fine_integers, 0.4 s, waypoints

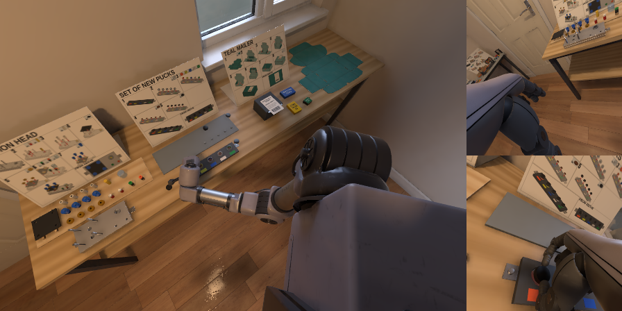R 461 -333 19, 0 3 -100, 51 -86 -3, 12, tips 12 27 108, 22 64 109, 5 44 63, -12 43 57, -28 39 52. L 321 310 187, 0 0 -100, -100 0 0, 96, tips 15 12 123, 26 -105 124, 5 -106 125, -16 -106 122, -40 -102 103. Base. Camera 176 -61 865, 11 -43 -89, -97 -25 0
46070,-33283,1877,-30035,-8206,-59,1176,1232,2746,10761,2245,6402,10885,500,4441,6330,-1178,4310,5672,-2758,3946,5169,32145,30958,18697,-22212,22189,-3,9600,1502,1200,12308,2592,-10543,12444,500,-10620,12530,-1612,-10636,12167,-3973,-10203,10318,0,0,0

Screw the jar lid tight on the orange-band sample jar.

45489,-32894,1162,-30682,5744,-101,0,1763,4728,9974,2046,4510,9881,500,4463,6409,-1157,4229,5749,-2718,3882,5250,32028,30986,18665,-22225,22204,0,9600,1500,1194,12310,2592,-10540,12445,500,-10616,12531,-1612,-10635,12167,-3972,-10201,10319,8,1,-1
